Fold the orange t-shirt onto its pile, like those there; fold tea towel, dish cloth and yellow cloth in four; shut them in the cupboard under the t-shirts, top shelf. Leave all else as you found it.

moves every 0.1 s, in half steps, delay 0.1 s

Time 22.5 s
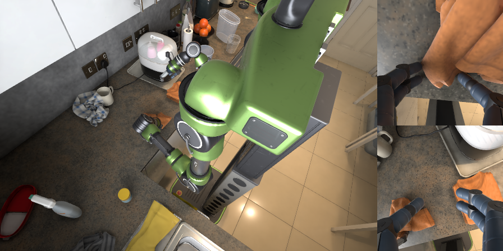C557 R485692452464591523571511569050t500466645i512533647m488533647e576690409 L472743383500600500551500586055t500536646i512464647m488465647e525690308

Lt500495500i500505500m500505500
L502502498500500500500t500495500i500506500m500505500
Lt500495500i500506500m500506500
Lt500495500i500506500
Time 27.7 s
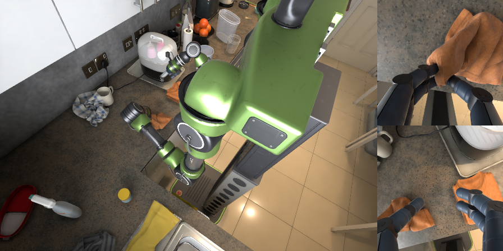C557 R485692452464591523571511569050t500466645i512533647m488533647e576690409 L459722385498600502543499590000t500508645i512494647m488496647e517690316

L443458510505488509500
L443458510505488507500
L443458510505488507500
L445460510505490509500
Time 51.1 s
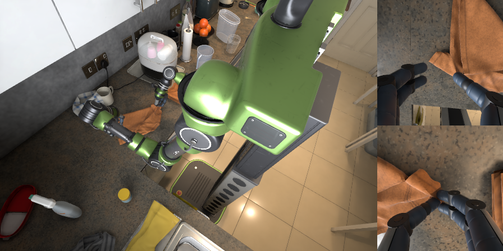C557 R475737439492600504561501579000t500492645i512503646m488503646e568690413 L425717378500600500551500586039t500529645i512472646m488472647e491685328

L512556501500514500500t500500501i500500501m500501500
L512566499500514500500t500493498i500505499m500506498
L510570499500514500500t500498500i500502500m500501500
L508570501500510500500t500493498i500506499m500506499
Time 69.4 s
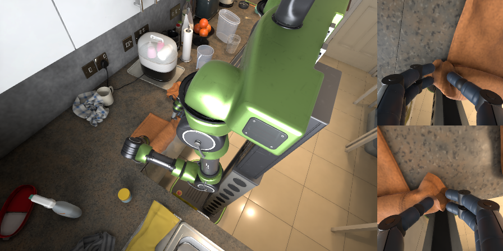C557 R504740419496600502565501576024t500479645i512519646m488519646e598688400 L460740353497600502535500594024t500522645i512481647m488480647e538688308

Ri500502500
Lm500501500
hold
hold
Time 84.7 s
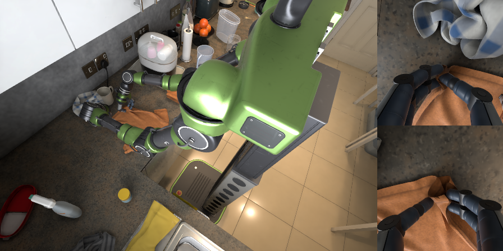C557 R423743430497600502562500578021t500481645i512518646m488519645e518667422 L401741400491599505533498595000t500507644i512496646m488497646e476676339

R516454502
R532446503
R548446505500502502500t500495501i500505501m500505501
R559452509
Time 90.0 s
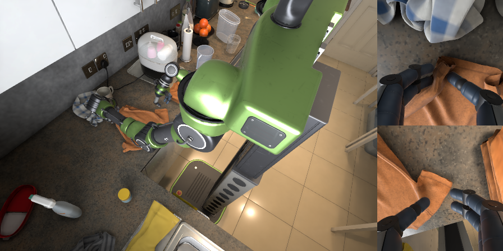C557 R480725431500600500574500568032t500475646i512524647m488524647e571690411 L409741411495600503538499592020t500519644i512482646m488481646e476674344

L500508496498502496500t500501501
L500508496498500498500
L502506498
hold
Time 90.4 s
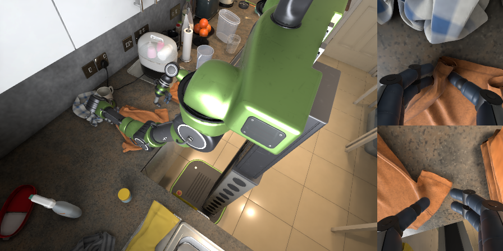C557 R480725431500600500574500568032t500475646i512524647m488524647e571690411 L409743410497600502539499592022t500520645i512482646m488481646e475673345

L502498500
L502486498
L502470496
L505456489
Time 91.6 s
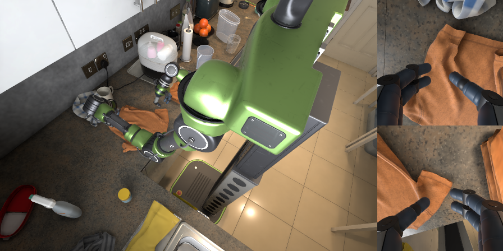C557 R480725431500600500574500568032t500475646i512524647m488524647e571690411 L415727396496600502539499592028t500523645i512478646m488478646e484681335

L538484430500502500500
L540488430498502498500
L542490432
L546494433496502496500
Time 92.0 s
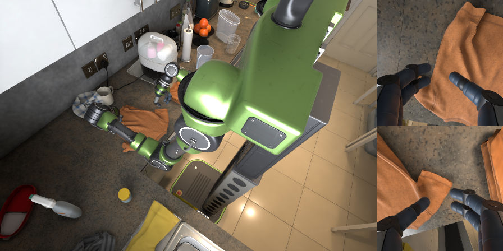C557 R480725431500600500574500568032t500475646i512524647m488524647e571690411 L422725383496600502540499592028t500523645i512478646m488478646e492685328

L547498435496504496500
L547500435496504496500
L545500439
L538498448496502496500
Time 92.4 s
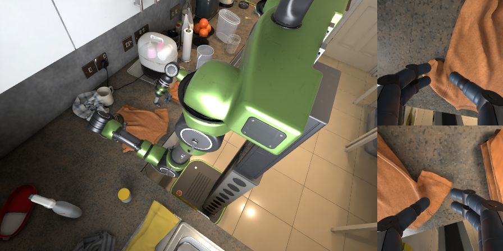C557 R480725431500600500574500568032t500475646i512524647m488524647e570690411 L430724371499600501541500591028t500523645i512478646m488478646e500688323

L528498461
L517498478
hold
L502500498
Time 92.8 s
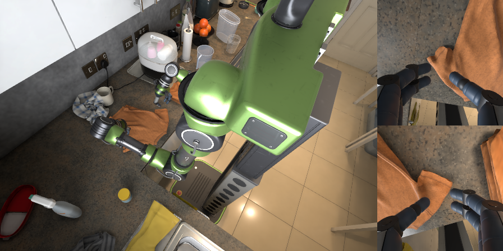C557 R480725431500600500574500568032t500475646i512524647m488524647e570690411 L435724365500600500542500591028t500523645i512478646m488478646e505689320

hold
hold
R506504499500504500500 L502504496500494500500
R510512499500510500500 L505512492500488500500
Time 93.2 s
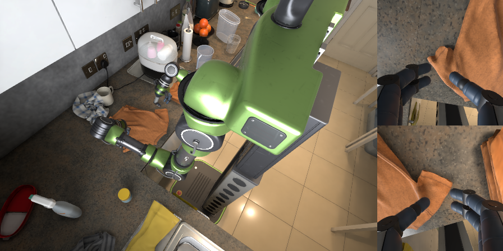C557 R480725431500600500574500568032t500475646i512524647m488524647e570690411 L434724365500600500542500591028t500523645i512478646m488478646e506689320

R516524500500518500500 L505524489500478502500
R518532498500522500500 L508532485500470502500
R520540498500526500500 L508540483502466502500
R520544498500524500500 L506544483502468500500
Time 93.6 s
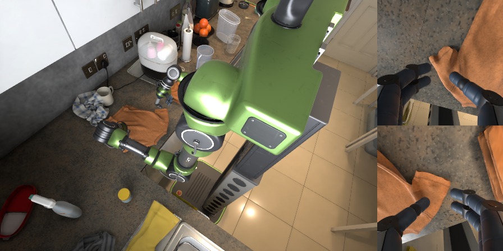C557 R482729431500600500581500559032t500475646i512524647m488524647e574690409 L435729363500600500528500596028t500523645i512478646m488478646e509690318

R520548498500524500500 L506548483500470500500
R516548498500520502500 L506548487500474500500
R510546499500514502500 L505546490500482502500
R506540499 L503540494
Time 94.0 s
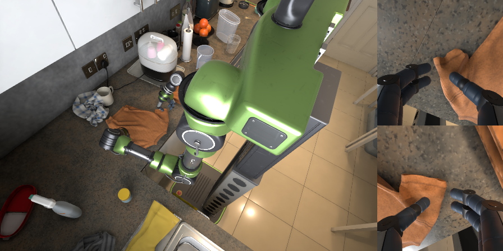C557 R485738431500600500588500547032t500475646i512524647m488524647e580690407 L436738360500600500511500599028t500523645i512478646m488478646e515690316

R504530498 L502530498
R502520498 L502518500
L502508500
hold
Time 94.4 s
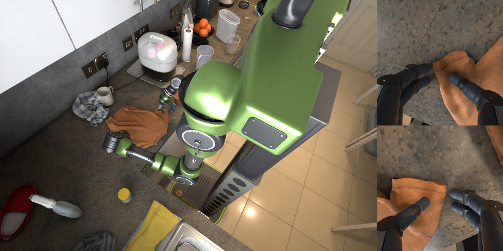C557 R485743431500600499589500546032t500475646i512524647m488524647e581690407 L436743360500600500509500600027t500523645i512478646m488478646e516690315

hold
Rt500505500i500495500m500495500 Lt500496500i500504500m500505500
R498500498 L502502502
Rt500505500i500495500m500495500 Li500504500
R496500498t500505500i500495500m500495500 L502502504t500496500i500504500m500505500
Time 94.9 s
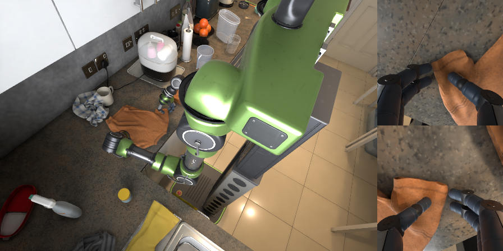C557 R485743431500600499589501546025t500479646i512521647m488521647e581690407 L436743360500600500509500600022t500520645i512480646m488481646e516690315

R496500498t500505500i500495500m500495500 L502502504i500504500m500505500
R496500496t500505500i500495500m500495500 L504504504t500497501i500504500m500505500
R496502496t500505500i500495500m500494500 L504504504t500497501i500505500m500505500
Rt500505500i500495500m500494500 L504504504t500497501m500505500
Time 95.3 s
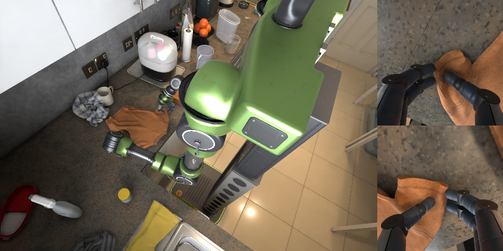C557 R484743430500600500589501546014t500484645i512515647m488515647e580690407 L436743361499600500509500600013t500516645i512484646m488487647e516690315

R496504498t500505500i500495500m500494500 L504504504t500496500i500505500m500505500
R496504498t500505500i500495500m500494500 L504504504t500496500i500505500m500505500
Rt500504500i500495500m500494500 Lt500496500i500505500m500505500
Rt500504501i500495500m500494500 Lt500497501i500505500m500505500
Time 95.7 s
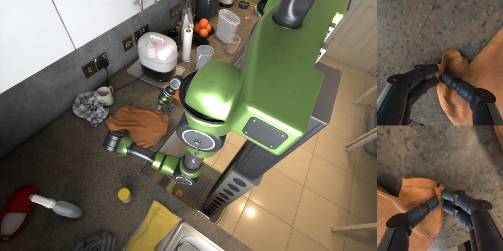C557 R483743430499600500589501546001t500491645i512510647m488509647e580690407 L436743362499600500509500600003t500511645i512490647m488492647e516690316

Rt500504501i500494500m500494500 Lt500497501i500505500m500506500
Rt500499500i500493499m500493499 Lt500499501i500505500
Rt500501499i500495499m500496498 Lt500501500i500506500m500505499
Rt500513494i500489495m500488494 Lt500498499i500502499m500504498
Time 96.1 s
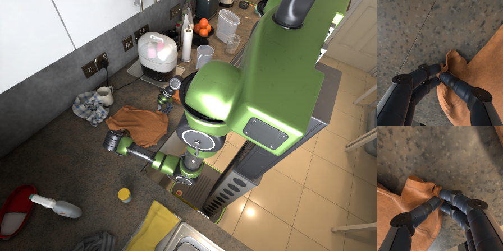C557 R483743430499600500589501546000t500492646i512506648m488505648e580690407 L436742363499600500509500600000t500509646i512494648m488495648e516690316

Rt500524487i500482490m500481489 Lt500487494i500510495m500512494
Rt500531481i500476486m500475485 Lt500477488i500517490m500519489
R502504498 Lt500471482i500523486m500525485
Rt500529482 Li500522487
Lt500473483m500524486
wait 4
R502496498500498498500
R502486498500496498500
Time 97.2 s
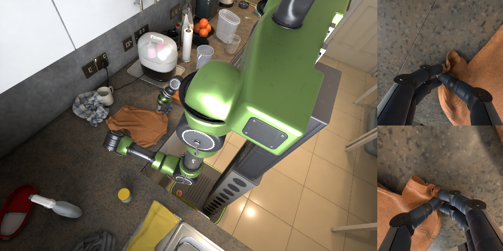C557 R483743430499600500589501546000t500494645i512505647m488504647e580690407 L436743363499600500509500600000t500507644i512496646m488497647e516690316

R500472496500492498500
R499460492500490500500
R495454487500488500500
R494454483502488500500
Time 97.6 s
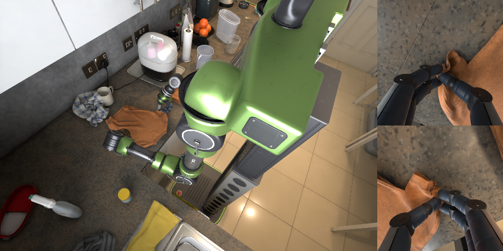C557 R483739429500600500587500549000t500494645i512505647m488504647e579690408 L436743363499600500509500600000t500507644i512496646m488497647e516690316

R490456479502486498500
R489460475500484498500
R485462472498484500500
R483464470498484500500
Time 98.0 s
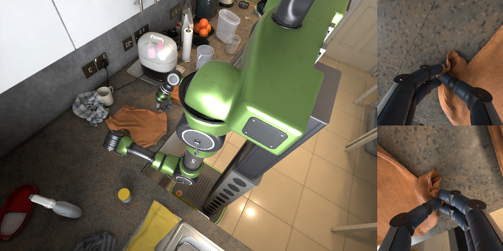C557 R481732426501600501582499557000t500494645i512505647m488504647e576690408 L436743363499600500509500600000t500507644i512496646m488497647e516690316

R483470468500484500500
R482474466500482500500
R478480461500482500500
R478484459498480500500
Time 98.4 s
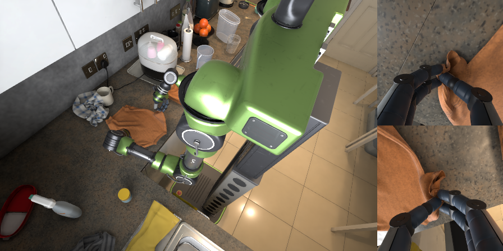C557 R478726420501600501576499565000t500494645i512505647m488504647e572690409 L436743363499600500509500600000t500507644i512496646m488497647e516690316

R477488457498480500500
R476492459500480500500
R476498459500482500500
R476502459500482500500
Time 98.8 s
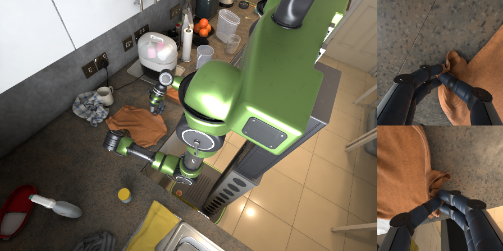C557 R474724413501600500568499574000t500494645i512505647m488504647e567690410 L436743363499600500509500600000t500507644i512496646m488497647e516690316

R478508459498482500500
R478514461500482500500
R478520463500482500500
R478522463500482502500
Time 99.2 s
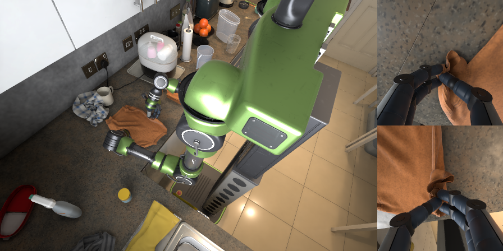C557 R469725406501600500559499581000t500494645i512505647m488504647e563689410 L436743363499600500509500600000t500507644i512496646m488497647e516690316

R480524466498482502500
R481528468498484502500
R485534472500484500500
R485536474500486500500
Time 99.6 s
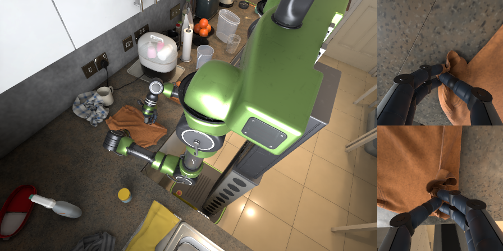C557 R465730400501600500550500587000t500494645i512504647m488504647e559688409 L436743363499600500509500600000t500507644i512496646m488497647e516690316

R486538476500486500500
R488538479500486500500
R490534483500488500500
R491524487500492502500
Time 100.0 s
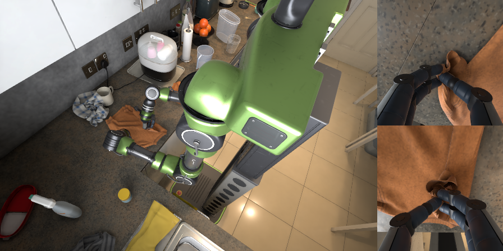C557 R463737396501600501542499591000t500494645i512504647m488504647e556687408 L436743363499600500509500600000t500507644i512496646m488497647e516690316

R497514492
hold
hold
hold
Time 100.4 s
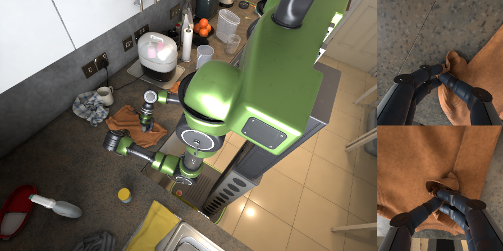C557 R461740394501600500539499592000t500494645i512504647m488504647e554687408 L436743363499600500509500600000t500507644i512496646m488497647e516690316

hold
Rt500525485i500481489m500479488
Rt500509494i500495495m500495495
Rt500489500i500512499m500512499
Rt500482501i500516500m500515500
Rt500479502i500519501m500519501
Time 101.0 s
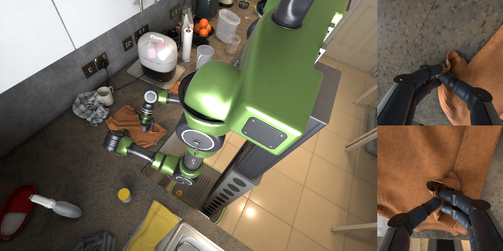C557 R461740394500600500539499592002t500490644i512509645m488509646e554687408 L436743363499600500509500600000t500507644i512496646m488497647e516690316

Rt500488501i500511501m500512501
Rt500496500m500505500
Rt500501500
Rt500501500
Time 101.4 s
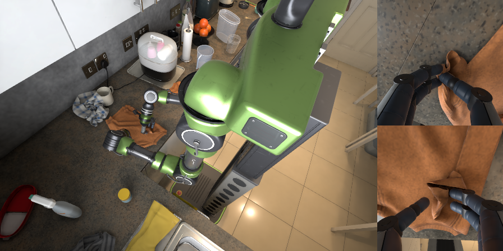C557 R461740394500600500539499592031t500475646i512523647m488523647e554687408 L436743363499600500509500600000t500507644i512496646m488497647e516690316

R500498498
R498500496
R497500492
R495502489
R495502489
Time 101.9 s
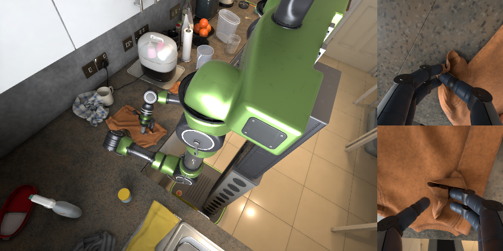C557 R461740393500600500539499592030t500476646i512523647m488523647e554687408 L436743363499600500509500600000t500507644i512496646m488497647e516690316

R493502487
R493500487
R494500485
R493500487
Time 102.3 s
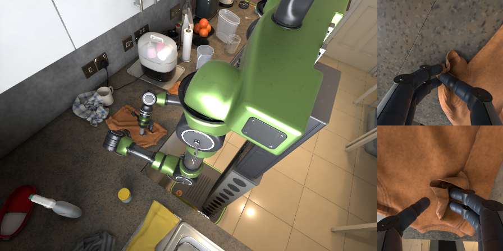C557 R459741391501600501539499592031t500476646i512523647m488523647e553687408 L436743363499600500509500600000t500507644i512496646m488497647e516690316

R495492489
R499480494
R506464503
R513452513500502500500
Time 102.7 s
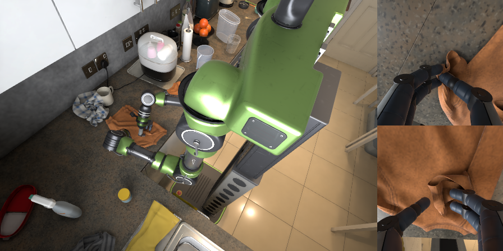C557 R458739389500600501539499592031t500476646i512523647m488523647e551686407 L436743363499600500509500600000t500507644i512496646m488497647e516690316

R523446525500504502500
R531446534502508502500
R538452542502510504500
R545460549502512504500
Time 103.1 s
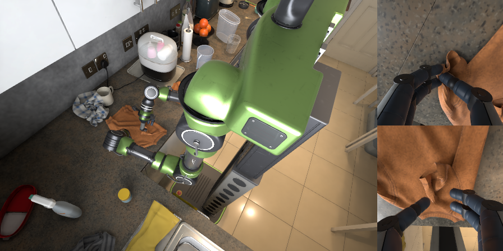C557 R462729394499600501542500591031t500476646i512523647m488523647e555687408 L436743363499600500509500600000t500507644i512496646m488497647e516690316

R550468556502512504500
R552472560504512504500
R552476562504512504500
R552480562504514504500
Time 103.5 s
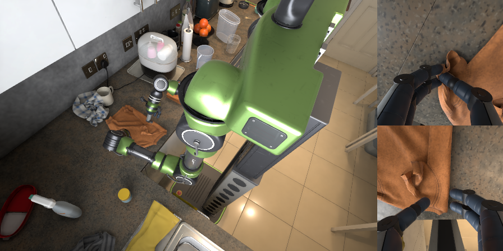C557 R471724404496600502548500588031t500476646i512523647m488523647e563689409 L436743363499600500509500600000t500507644i512496646m488497647e516690316

R554484562503514506500
R554488562503514506500
R556490562505514507500
R553490564505514507500
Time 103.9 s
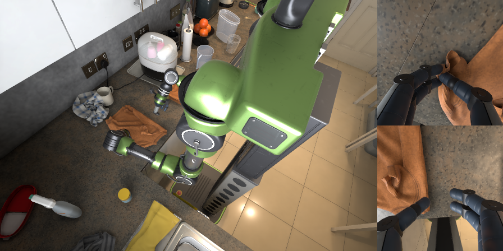C557 R480721415492600504556501583031t500476646i512523647m488523647e573690409 L436743363499600500509500600000t500507644i512496646m488497647e516690316

R548492558505512507500
R539494547504508504500
R525496529502506502500
R513498513
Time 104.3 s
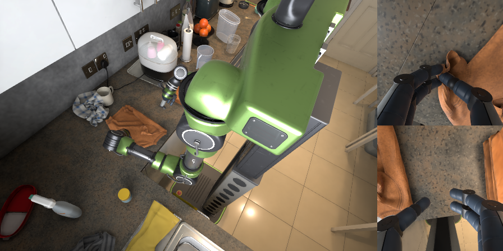C557 R487720425489599507561502579031t500476646i512523647m488523647e581690407 L436743363499600500509500600000t500507644i512496646m488497647e516690316

hold
hold
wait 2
R502498500 L502496498
L504488500
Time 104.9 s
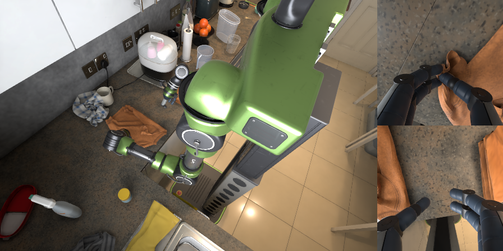C557 R488720426489599507562501578031t500476646i512523647m488523647e582690406 L436743363499600500509500600000t500507644i512496646m488497647e516690316

L504474500500504498500
L506462503500506498500
L507454507500508500500
L511454509500508500500
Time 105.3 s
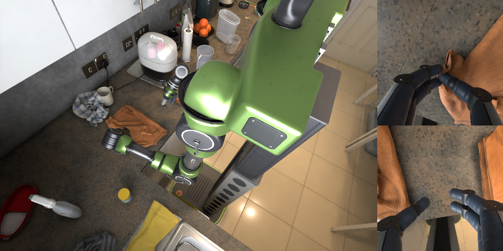C557 R488719426489599507562501578031t500476646i512523647m488523647e582690406 L437738363500600500511500599000t500507644i512496646m488497647e515690316

L514458516500510500500
L516460518500510500500
L518462522500510498500
L519464524500510500500
